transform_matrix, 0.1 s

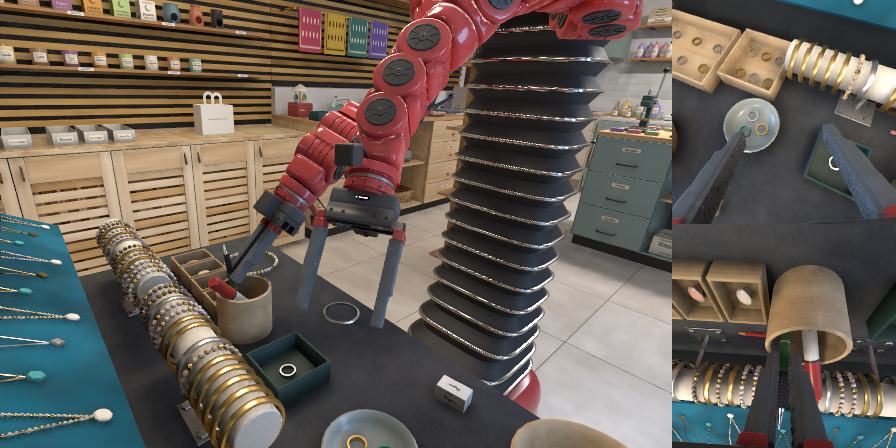R 782 3 93, 68 -6 -73, 7 100 -1, 9. L 767 237 145, 54 30 -79, 48 -88 -1, 80. Camera 1012 511 385, -61 -71 -36, -77 64 4
right matrix: -0.732 0.070 0.678 0.782 0.043 0.997 -0.057 0.003 -0.680 -0.012 -0.733 0.093; gripper: 0.009
left matrix: 0.694 0.480 0.537 0.767 0.376 -0.877 0.299 0.237 0.614 -0.006 -0.789 0.145; gripper: 0.080

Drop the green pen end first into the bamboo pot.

right matrix: -0.731 0.070 0.678 0.783 0.043 0.997 -0.057 0.004 -0.681 -0.012 -0.732 0.092; gripper: 0.024
left matrix: 0.694 0.480 0.537 0.767 0.375 -0.877 0.299 0.237 0.614 -0.006 -0.789 0.145
